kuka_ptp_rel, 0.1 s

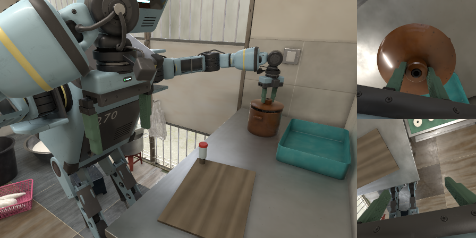R joints 132 49 -71 108 110 -115 65, 432 -249 346, 0 0 -100, 0 -100 0, 110. L joints 121 73 -87 61 87 -97 127, 480 658 178, 0 1 -100, 65 76 0, 41. Torso joints 409. Base. Camera 734 -499 540, -53 75 -40, 82 58 1

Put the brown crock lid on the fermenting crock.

L: PTP_REL {A1 -0.59, A2 0.21, A3 -0.03, A4 0.31, A5 0.17, A6 0.61, A7 0.12}
L: GRIP(31.3)
